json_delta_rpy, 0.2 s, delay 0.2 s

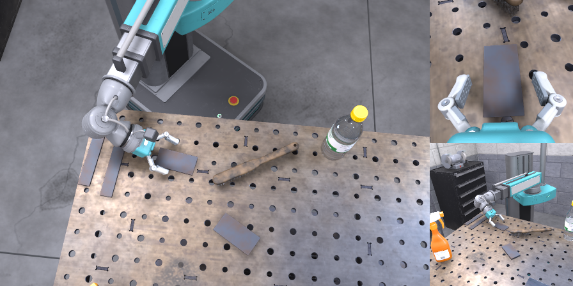R 392 -463 25, 77 34 -54, 41 -91 0, 70. Camera 694 -658 956, -25 29 -92, 76 65 0

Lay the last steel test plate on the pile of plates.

{"arm": {"position": {"x": -0.4, "y": 0.0, "z": -0.2}}}
